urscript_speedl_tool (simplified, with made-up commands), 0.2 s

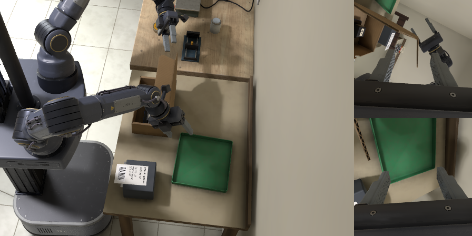R 73 1328 793, 50 86 -7, 85 -51 -13, 72. L 37 1304 1178, 13 17 -98, 35 -93 -12, 55. Base. Camera 1530, 4 84 54, 100 -5 0

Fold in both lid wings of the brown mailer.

right: speedl(in_tool([0.000, 0.000, 0.000, 0.00, 0.00, 0.00]), a=5)
right: rq_move(88)
left: speedl(in_tool([0.101, 0.008, -0.073, 0.44, 1.08, -0.46]), a=5)
left: rq_move(88)
set_base([0.000, 0.000, 0.00])
